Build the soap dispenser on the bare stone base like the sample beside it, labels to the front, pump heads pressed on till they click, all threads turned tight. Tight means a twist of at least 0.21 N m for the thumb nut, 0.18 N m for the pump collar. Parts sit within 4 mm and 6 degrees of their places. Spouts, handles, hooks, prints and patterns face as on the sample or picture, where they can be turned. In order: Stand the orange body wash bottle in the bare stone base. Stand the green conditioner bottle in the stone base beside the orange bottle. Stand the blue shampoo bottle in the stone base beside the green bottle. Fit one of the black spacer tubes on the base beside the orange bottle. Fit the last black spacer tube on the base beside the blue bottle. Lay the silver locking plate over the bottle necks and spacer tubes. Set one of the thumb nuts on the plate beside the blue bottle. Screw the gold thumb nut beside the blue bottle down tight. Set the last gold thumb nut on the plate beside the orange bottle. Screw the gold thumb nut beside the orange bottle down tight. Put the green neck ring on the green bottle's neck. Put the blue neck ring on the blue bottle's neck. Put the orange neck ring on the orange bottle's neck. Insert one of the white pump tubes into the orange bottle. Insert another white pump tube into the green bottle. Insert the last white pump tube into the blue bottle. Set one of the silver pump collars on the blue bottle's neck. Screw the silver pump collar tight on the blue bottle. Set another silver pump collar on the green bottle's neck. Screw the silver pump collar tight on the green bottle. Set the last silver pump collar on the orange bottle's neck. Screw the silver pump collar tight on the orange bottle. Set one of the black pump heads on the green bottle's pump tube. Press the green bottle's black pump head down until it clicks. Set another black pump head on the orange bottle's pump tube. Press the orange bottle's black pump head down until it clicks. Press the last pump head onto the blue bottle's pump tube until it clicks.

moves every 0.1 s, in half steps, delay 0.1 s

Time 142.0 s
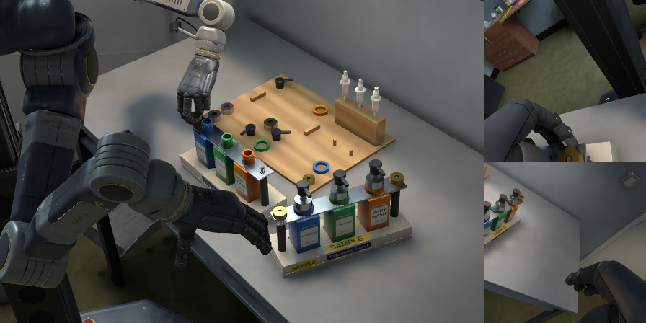C539 R477693441500600500592500540096t515488623i521606624m504606625r487607622l472604602e407698447 L451754611500600500550500587021t516472624i524436626m506436625r491460565l479461559e405694673

L497500501500528500500i498511496m500509496r500500497l501500497
L497498501500528500500t500478492r500500497
L496498502500526500500t498478492i498512496r500500497l501499498e533486498
L494498501500526500500r500500497l500500498
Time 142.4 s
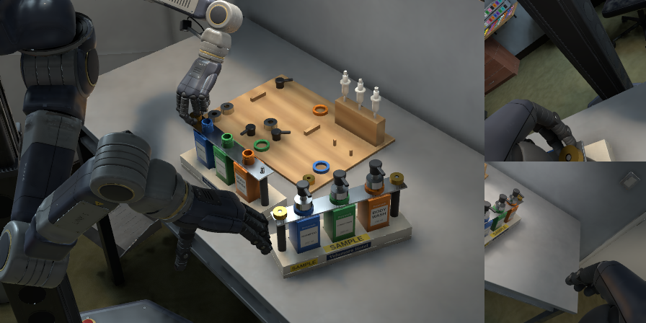C539 R478693441500600500592500540096t515488623i521606624m504606625r487607622l472604602e407698447 L451754611500600500564500576019t519470624i523435625m506437625r490460562l479461556e410693672

L494498501500528500500t495479493r500500497l500500498
L496498502500528500500
L497500501500526500500t493478493r500499498l500499498
L497500501500526500500
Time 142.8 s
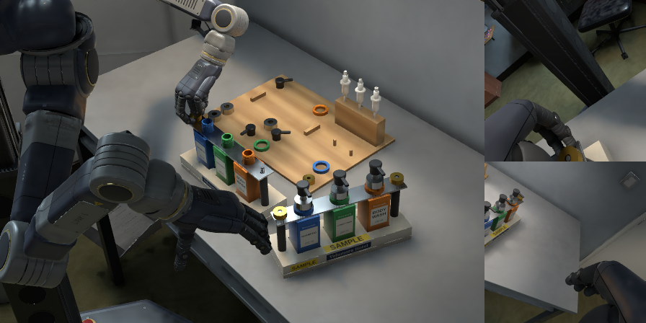C539 R477693441500600500592500540096t515488623i521606624m504606625r487607622l472604602e407698447 L451754611500600500578500562019t520470624i523436625m506437625r490460559l479460554e416690671

L497498501500528500500
L497500501500528500500t492478492i499510497r499499499l500499498
L497500501500526500500
L496498502500526500500
